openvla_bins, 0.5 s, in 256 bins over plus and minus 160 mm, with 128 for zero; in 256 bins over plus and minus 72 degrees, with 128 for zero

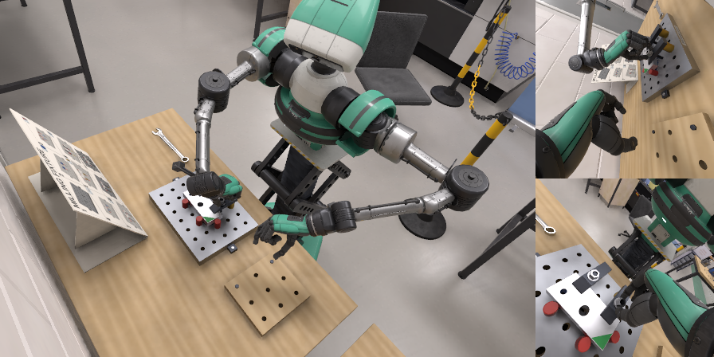R -141 65 1089, -13 63 77, 55 -60 58, 7, tips 15 30 125, 15 61 126, 6 44 74, -10 40 66, -21 39 60. L -2 182 937, -53 78 32, 82 57 -4, 32, tips 15 -14 124, 15 -79 125, 6 -44 74, -10 -40 66, -21 -39 60. Base. Camera 970, 14 -65 -75

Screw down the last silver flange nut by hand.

128 128 128 116 186 199 0 130 146 123 131 115 122 128 128 126 128 128 126 128 128 126 128 128 128 128 128 128 85 128 128 128 128 128 128 128 128 128 128 128 128 128 128 128 128 128 128
